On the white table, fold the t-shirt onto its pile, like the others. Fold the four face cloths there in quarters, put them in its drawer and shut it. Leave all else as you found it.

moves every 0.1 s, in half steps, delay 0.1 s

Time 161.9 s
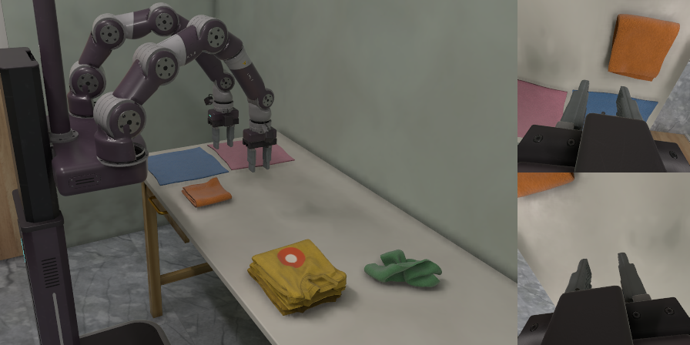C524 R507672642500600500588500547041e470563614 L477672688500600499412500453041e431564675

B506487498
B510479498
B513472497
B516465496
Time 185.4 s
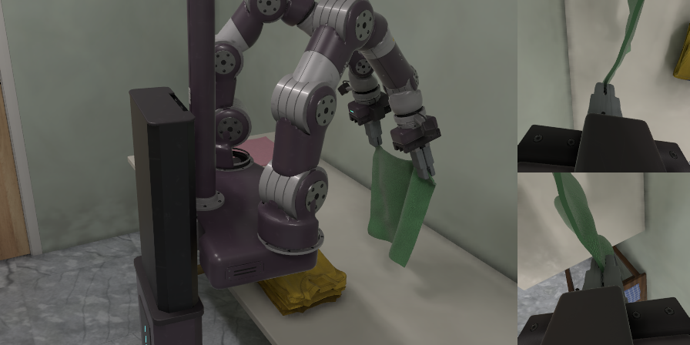C524 R603626537537592488588469536007e542535502 L584625586529595511412531464002e508535572

R496496494482506497500 L493492501
R496496494482506497500 L493492501498500504500
R496496494483506500500 L493494501498500504500
R498494495486504498500 L494494500500500504500
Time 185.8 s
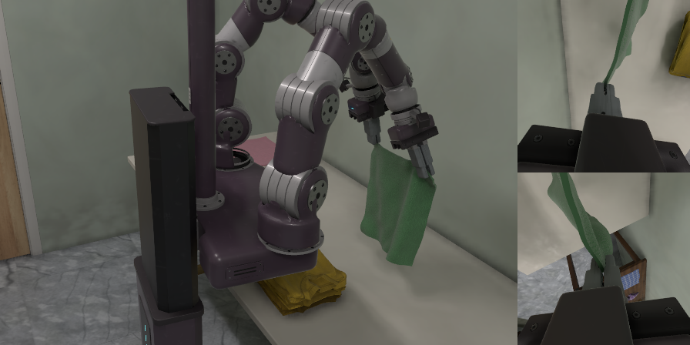C524 R603625536537589474589473536007e544537507 L583624586526596510411528464002e508535572

R496498494488504497500 L496494500500500504500
R496504494492502499500
R495504496
hold
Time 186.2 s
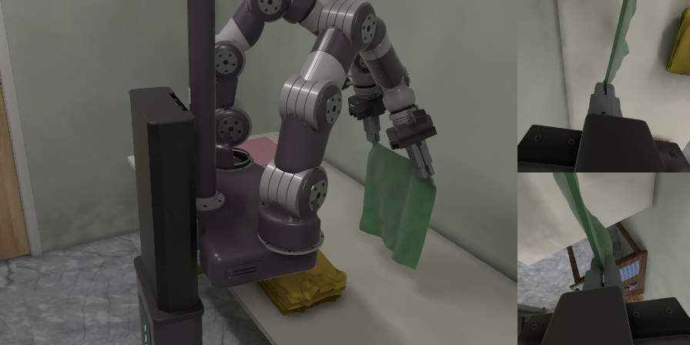C524 R603626535538587468590474536007e545537509 L582623587524597510411526464002e508535572

hold
hold
hold
Re502498501
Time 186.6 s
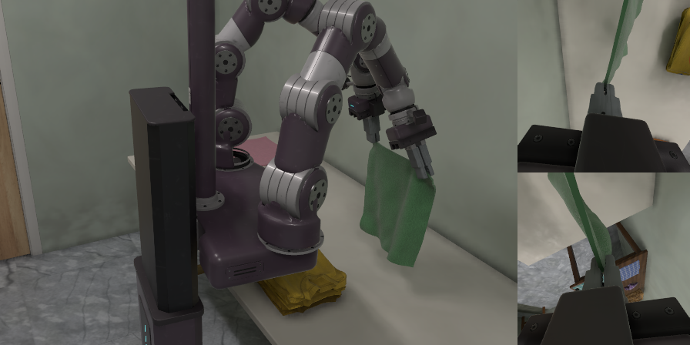C524 R603626535538587468590474536007e544537509 L582623587524597510411526464002e508535572

Re503494503
hold
hold
hold
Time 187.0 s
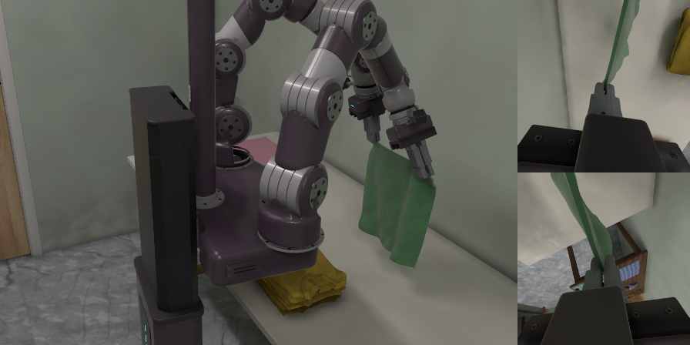C524 R603626535538587468590474536007e545536510 L582623587524597510411526464002e509534572

hold
hold
hold
hold
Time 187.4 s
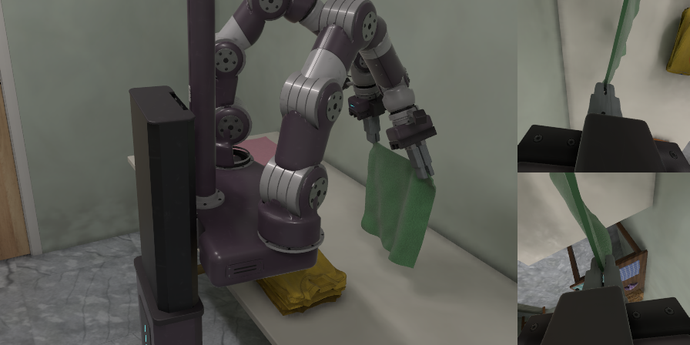C524 R603626535538587468590474536007e545536510 L582623587524597510411526464002e509534572

hold
hold
hold
hold
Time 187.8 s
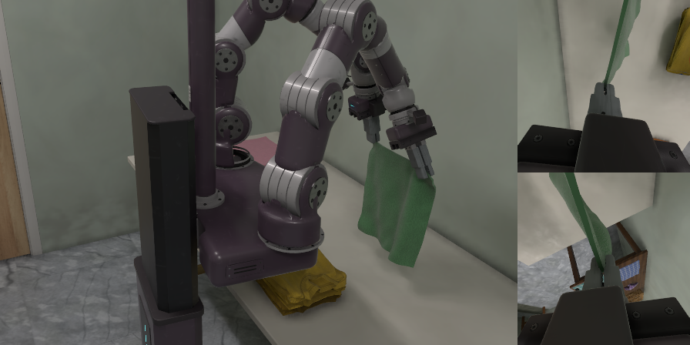C524 R603626535538587468590474536007e545536510 L582623587524597510411526464002e509534572

hold
hold
hold
hold
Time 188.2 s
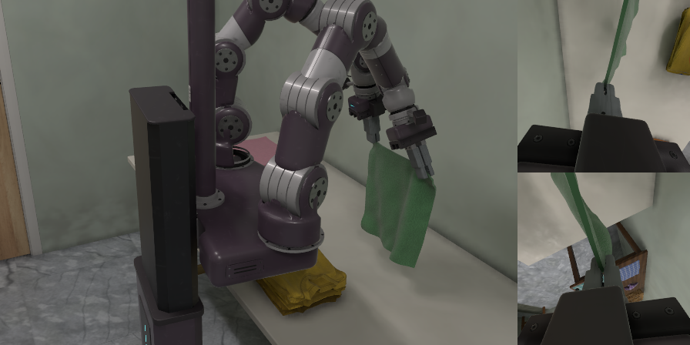C524 R603626535538587468590474536007e545536510 L582623587524597510411526464002e509534572

hold
hold
hold
hold
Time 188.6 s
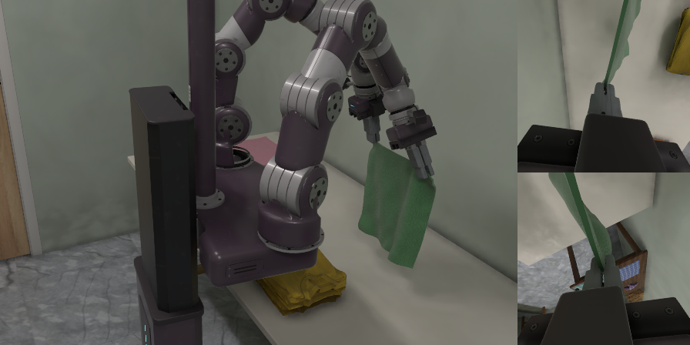C524 R603626535538587468590474536007e545536510 L582623587524597510411526464002e509534572

hold
hold
hold
hold
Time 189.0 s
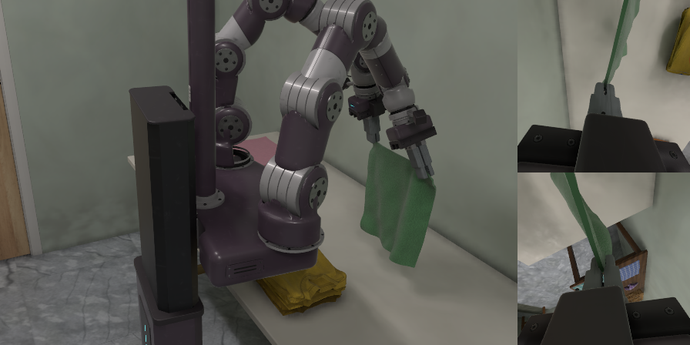C524 R603626535538587468590474536007e545536510 L582623587524597510411526464002e509534572

hold
B499503501
B495511502
B489523505
B484535508
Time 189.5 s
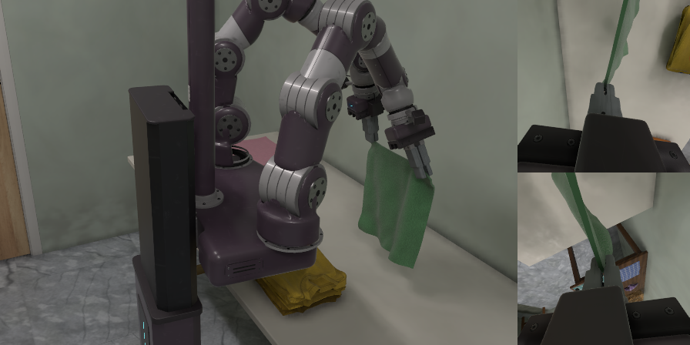C524 R601626537537587469590475537007e543536511 L581623588523597511411526463002e507534573

B479545510
B475553512
B473557513
B473558513
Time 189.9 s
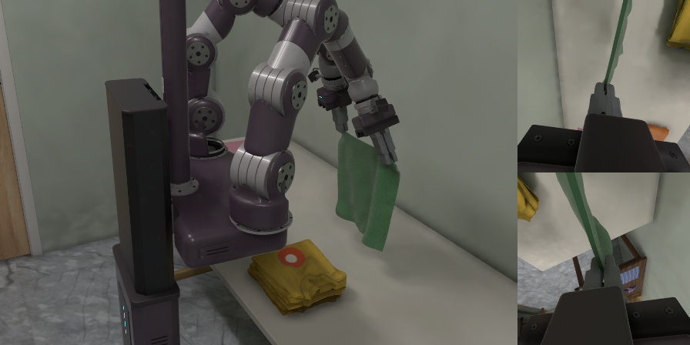C524 R583626556539587470588474540007e529536526 L561623607524597511412526460002e491534587

B474556512
R502500496 B476551511
B480544510
L500498496500500500500 B484534508
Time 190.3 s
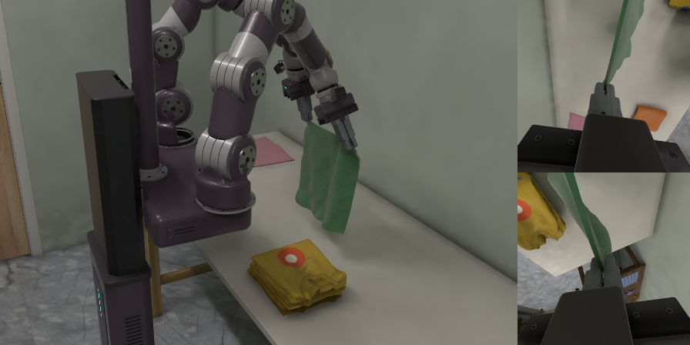C524 R563626577540587471587474543007e510536545 L539623627523597512413526457002e469534605

B489523505
B495511502
B494507501
B484512503
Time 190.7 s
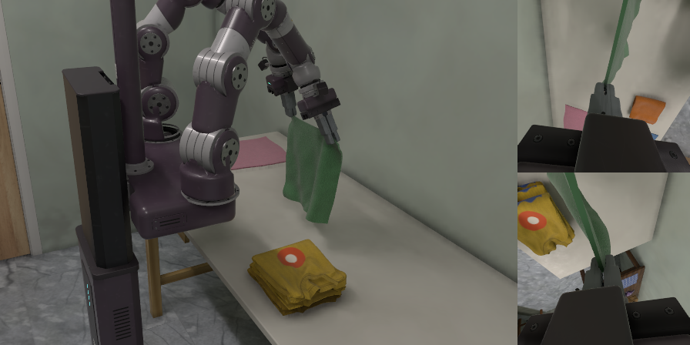C524 R555626584541587471586474544007e501536553 L531623633523597512414526456002e460534612

B472522504
B462530505
B456535506
B455536507
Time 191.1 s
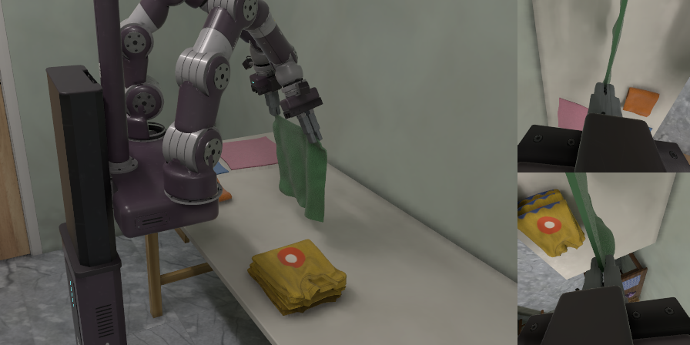C524 R536626589541587472585474545007e481536558 L511623638523597512415526455002e438534616

B459533507
B465528505
B476519504
B488510502
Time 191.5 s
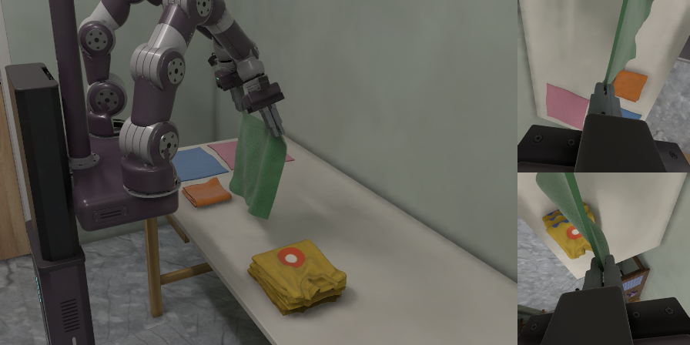C524 R518626594541587473585474546007e466536562 L492623643523597512415526454002e423534620

hold
hold
hold
hold
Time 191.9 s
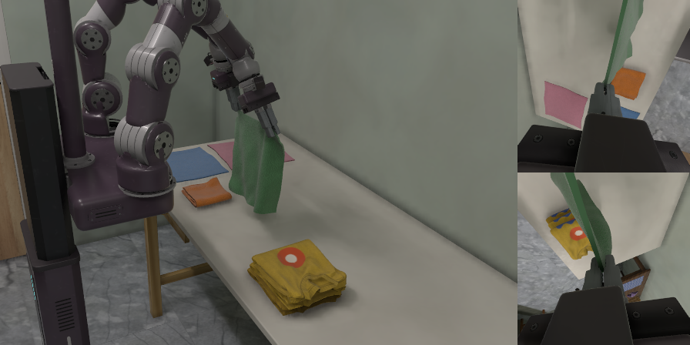C524 R517626595541587473585475547007e462536563 L491623643522597513415526454002e419534621

hold
hold
hold
hold
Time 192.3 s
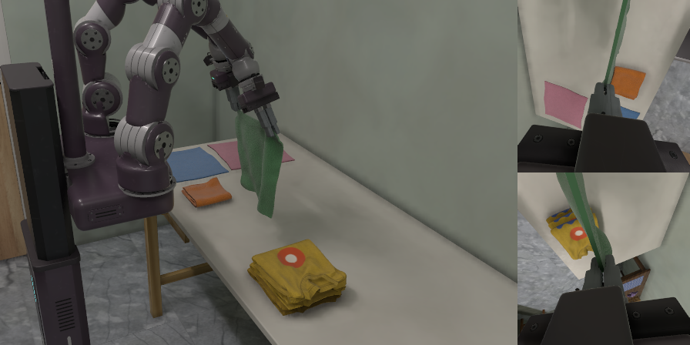C524 R517626595541587473585474547007e462536563 L490623644523597513415526454002e419534621

hold
hold
hold
hold
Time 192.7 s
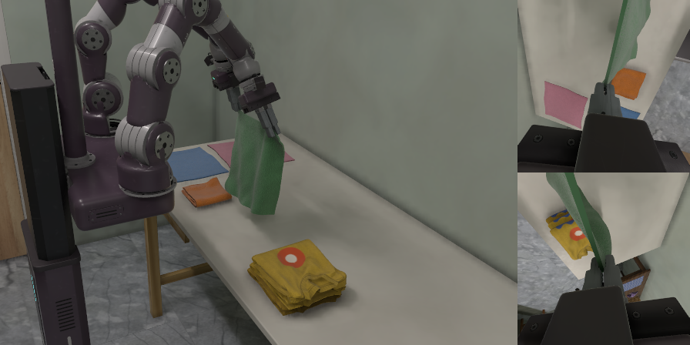C524 R517626595541587473585474547007e462536563 L491623644523597513415526454002e419534621

hold
hold
hold
hold
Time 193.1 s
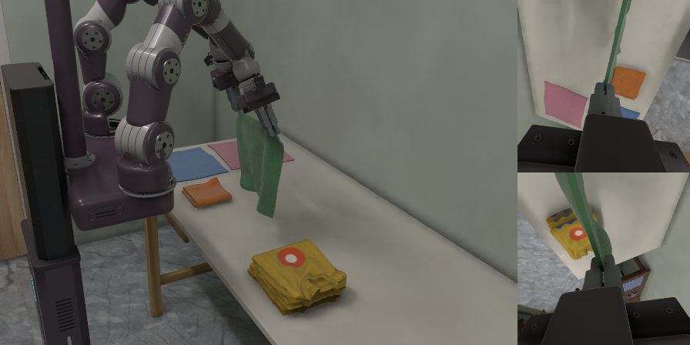C524 R517626595541587473585474547007e462536563 L491623644523597513415526454002e419534621

hold
hold
hold
hold
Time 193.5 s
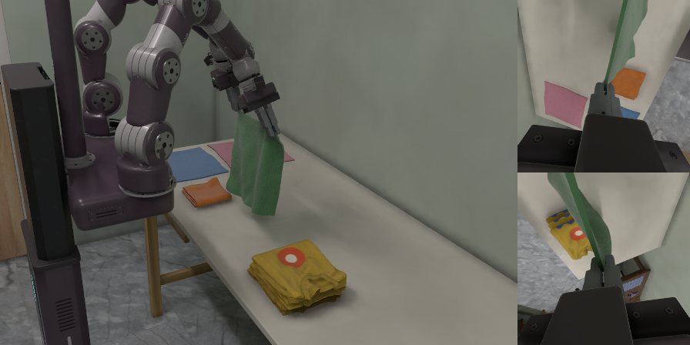C524 R517626595541587473585474547007e462536563 L490623644523597513415526454002e419534621

hold
hold
hold
hold
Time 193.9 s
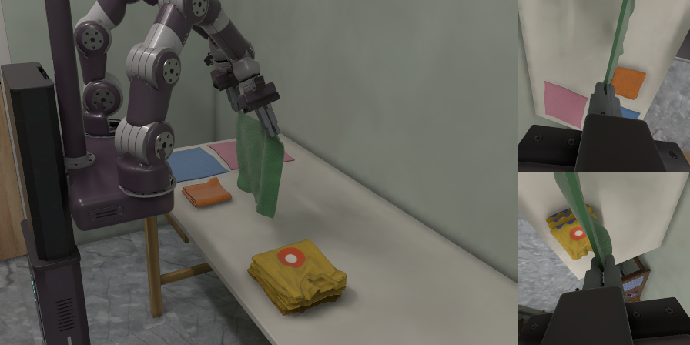C524 R517626595541587473585474547007e462536563 L491623644523597513415526454002e419534621

hold
hold
hold
hold
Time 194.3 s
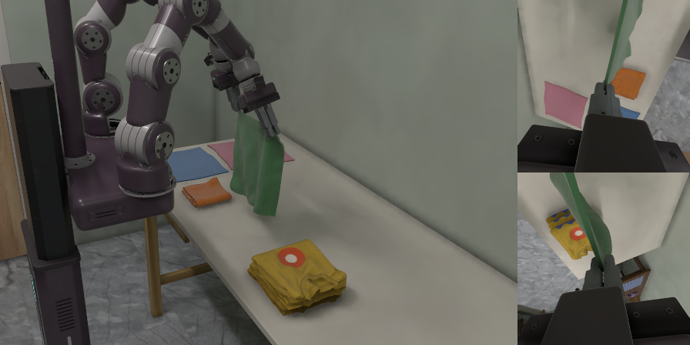C524 R517626595541587473585474547007e462536563 L491623644523597513415526454002e419534621

hold
hold
hold
hold
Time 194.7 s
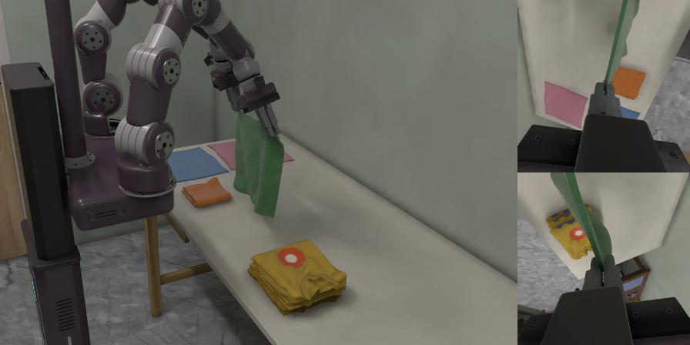C524 R517626595541587473585474547007e462536563 L491623644523597513415526454002e419534621

hold
hold
hold
hold
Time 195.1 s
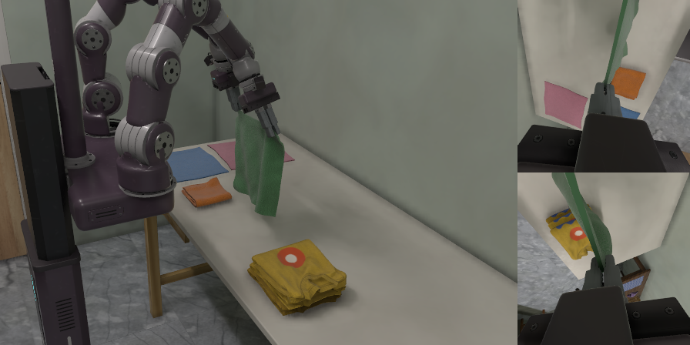C524 R517626595541587473585474547007e462536563 L491623644523597513415526454002e419534621

hold
hold
hold
hold
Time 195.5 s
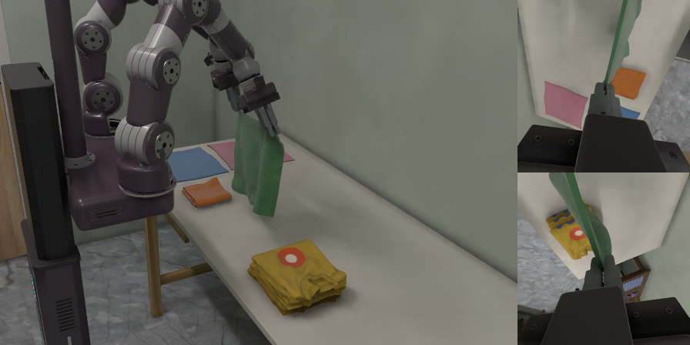C524 R517626595541587473585474547007e462536563 L491623644523597513415526454002e419534621

hold
hold
hold
hold
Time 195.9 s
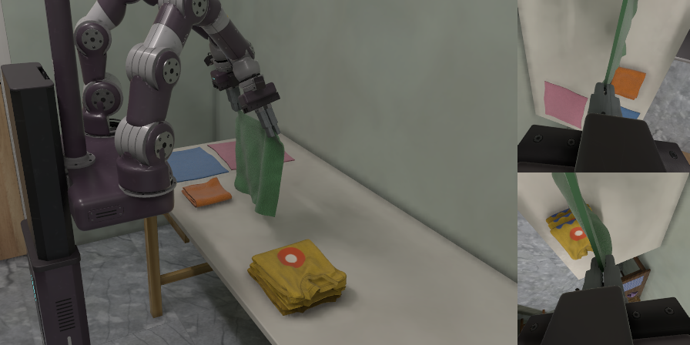C524 R517626595541587473585474547007e462536563 L491623644523597513415526454002e419534621

hold
hold
hold
R485502490499500502500 L485502490499500502500
